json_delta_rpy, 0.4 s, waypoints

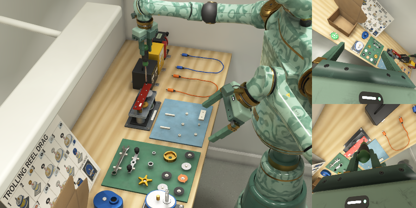R 516 -435 292, 0 1 -100, -75 -66 -1, 32. L 391 306 518, 66 -17 -73, -2 -98 21, 110. Base. Camera 636 1298 1396, -7 -77 -63, -99 10 -1

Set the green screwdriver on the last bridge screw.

{"right": {"position": {"x": -1.1, "y": 1.3, "z": 5.5}, "rotation": {"roll": 0.0, "pitch": 0.1, "yaw": 2.9}, "grip": 0.21}, "left": {"position": {"x": 0.3, "y": -0.2, "z": 0.0}}, "base": {"forward": 0.1, "left": 0.2, "turn_left": 0.0}}
